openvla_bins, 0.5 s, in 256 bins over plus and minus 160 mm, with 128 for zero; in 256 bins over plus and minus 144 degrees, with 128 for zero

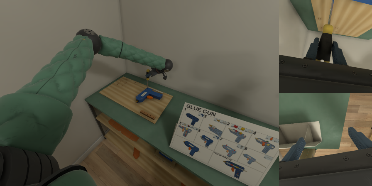R 723 57 407, 0 76 65, 94 22 -26, 110. L 79 -158 905, -55 18 82, -68 48 -56, 33. Base. Head 20 40. Camera 1479, -1 -76 -65

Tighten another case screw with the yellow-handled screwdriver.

128 128 128 128 128 128 255 144 137 118 128 118 119 43 128 128 128 128 128
